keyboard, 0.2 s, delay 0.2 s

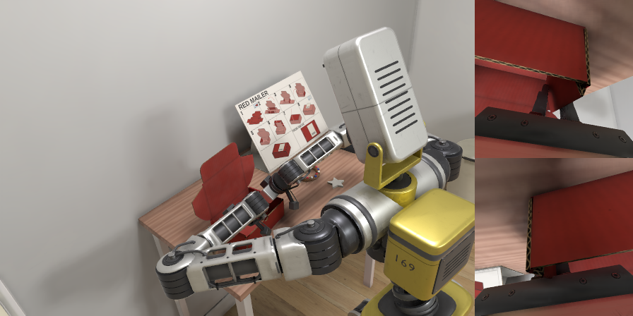R -17 817 1004, -47 80 38, -62 1 -79, 8. L -138 794 853, -51 76 41, -61 1 -79, 21. Base. Camera 843, -7 53 85, 99 12 0

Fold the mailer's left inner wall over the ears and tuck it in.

R> x8 L> s1 k1 x11
